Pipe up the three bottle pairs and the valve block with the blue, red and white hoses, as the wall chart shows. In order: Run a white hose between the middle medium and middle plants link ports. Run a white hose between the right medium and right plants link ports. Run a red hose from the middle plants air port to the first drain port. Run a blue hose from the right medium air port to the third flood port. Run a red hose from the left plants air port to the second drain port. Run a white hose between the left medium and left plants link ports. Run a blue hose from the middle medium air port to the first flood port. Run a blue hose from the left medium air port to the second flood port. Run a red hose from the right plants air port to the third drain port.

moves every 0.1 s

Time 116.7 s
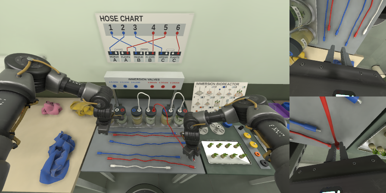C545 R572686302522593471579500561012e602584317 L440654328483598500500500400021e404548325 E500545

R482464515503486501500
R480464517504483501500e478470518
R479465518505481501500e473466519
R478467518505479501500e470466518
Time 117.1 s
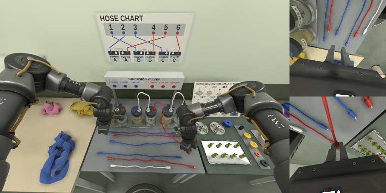C545 R565674307526595480566498575012e595572323 L440653328483598500500500400021e404548325 E500545

R477468517505479501500e471468515
R477469517505479501500e470463514
R478469518505479502500e472465510
R479470517505479502500e476468507
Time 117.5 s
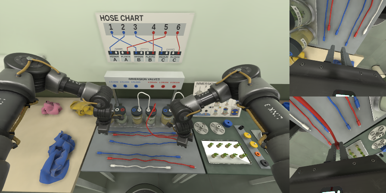C545 R557662314528596495543493590012e584559328 L440653328483598500500500400021e404548325 E500545

R480470517505479502500
R480471517505479501500
R480470518505479502500e478464501
R480470517505480502500e480460500
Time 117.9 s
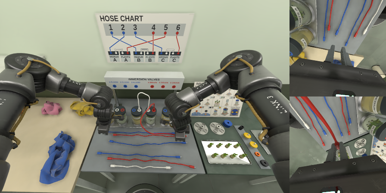C545 R548649322524596510513486598012e577547329 L440653328483598500500500400021e404548325 E500545

R481471516506480502500e484465498
R480470516506480501500
R481472516505479501500
R481470518505479502500
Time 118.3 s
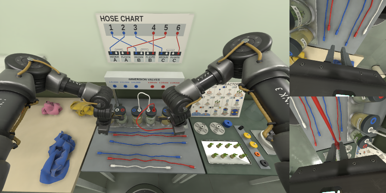C545 R541638328518596523486479597012e572535329 L440654328483598500500500400021e404548325 E500545

R482471517505480502500
R481471516505480502500
R481471516505479502500
R481470517506479502500
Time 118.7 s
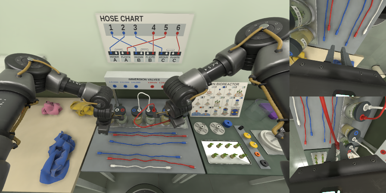C545 R533627334508594533461473588012e573526326 L440654328483598500500500400021e404548325 E500545

R482471518506479502500
R482472518506479501500e512482492
R483472519505479501500e514483491
R483473520505479502500e520492493
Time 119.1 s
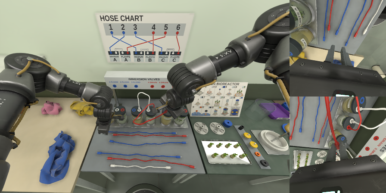C545 R526616341496591540439466572012e578519323 L440653328483598500500500400021e404548325 E500545

R485474522505480502500e526500495
R486476524505479502500e526503495
R488477526506479502500e525501493
R488478529506479502500e525501493
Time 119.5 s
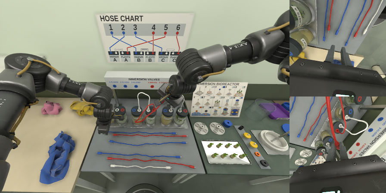C545 R521607350482588543423460550012e587519321 L440654328483598500500500400021e404548325 E500545

R491481532506479502500
R493483537505479502500
R499490544505480502500
R504497552505480502500
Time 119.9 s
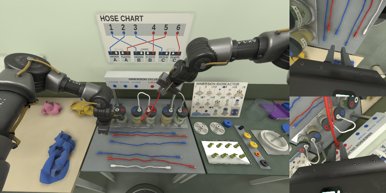C545 R519601366469585542414456525012e596522320 L440653328483599501500500400021e404548325 E500545

R507507556505482502500e511522503
R505516556505483502500
R497529546504487501500
R489539533503490500500
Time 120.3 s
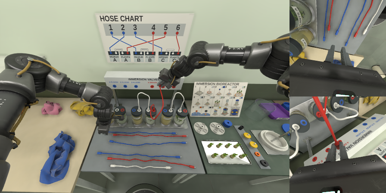C545 R519608385459582539412453505012e597532322 L440654328483598500500500400021e404548325 E500545

R481544518502495500500
R479543508
R480537505
R485529507
